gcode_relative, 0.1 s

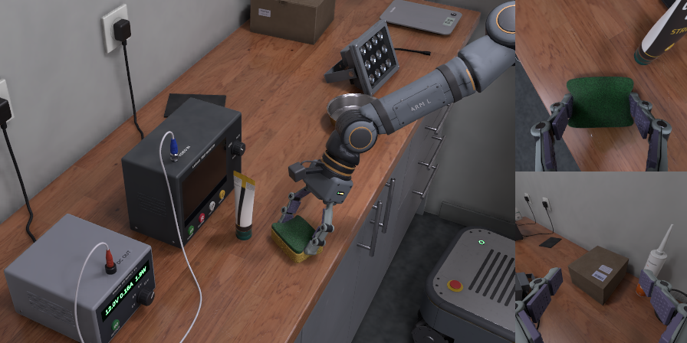R 676 -178 297, 65 71 -27, 74 -67 -1, 106. L 324 796 23, 20 45 -87, 91 -41 0, 77. Camera -135 1635 910, 44 -66 -61, -83 -56 2

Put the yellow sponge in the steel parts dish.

T2 G91 G1 X2.1 Y-13.5 Z0.0 A0.0 B0.0 C0.0 S76.0
